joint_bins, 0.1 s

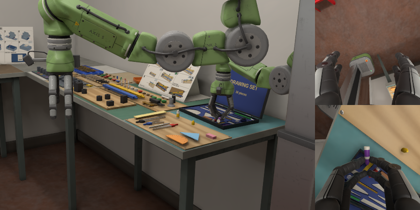R joints -2 -2 28 80 131 133 93, 484 -186 42, 0 0 -100, 78 63 0, 7, tips 18 -12 146, 18 11 146, -18 6 145, -18 -8 145. L joints 54 -18 88 45 114 155 -143, 320 531 217, 0 0 -100, 92 -38 0, 126, tips 18 74 147, 18 -74 147, -18 -74 147, -18 74 147. Torso joints 772. Base. Camera -635 862 495, 80 -53 -26, -55 -84 3

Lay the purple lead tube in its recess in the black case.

130 129 125 130 128 129 150 0 128 128 128 128 128 128 128 128 128 128 128 128 128 128 128 128 128 128 128 255 128 128 128 128 128 128 128 128 128 128 128 128 128 128 128 128
